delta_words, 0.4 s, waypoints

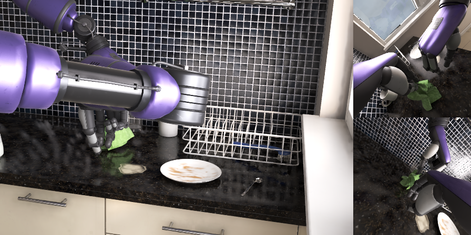R -239 548 1562, 6 98 17, 31 -18 93, 23, tips 26 57 218, 41 106 219, 11 106 219, -17 71 115, -37 69 105. L -195 478 1714, 3 100 0, -91 3 42, 0, tips 26 -64 218, 42 -89 220, 12 -91 220, -18 -75 98, -39 -74 89. Camera 614, 1 27 96, 100 -4 0

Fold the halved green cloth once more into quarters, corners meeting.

R right 0 tipaway 0 open 1t500500500i500501500m500501500r500500500l500500500 L right 8 down 4 near 4 tipnear 8 tipright 15t503474491i496511495m499512494r500500500l501500500
